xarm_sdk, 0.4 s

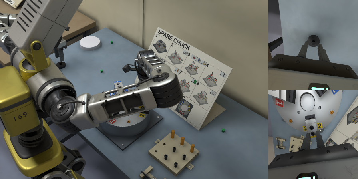R 402 -135 146, 1 0 -100, 74 67 1, 19. L 272 455 58, 0 0 -100, 16 -99 0, 34. Base. Camera -145 -853 1032, 41 61 -68, 82 -57 -1
right.set_servo_cartesian([401.8, -135.4, 146.0, 179.7, 0.3, 131.9])
right.set_gripper_position(150)
left.set_servo_cartesian([272.0, 455.0, 57.6, -179.7, 0.2, 9.4])
left.set_gripper_position(262)
base.move(0.0, 0.0, 0.0)

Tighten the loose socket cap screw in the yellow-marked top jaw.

right.set_servo_cartesian([400.5, -136.1, 146.2, 179.9, 0.2, 183.6])
base.move(0.1, 0.1, 0.0)
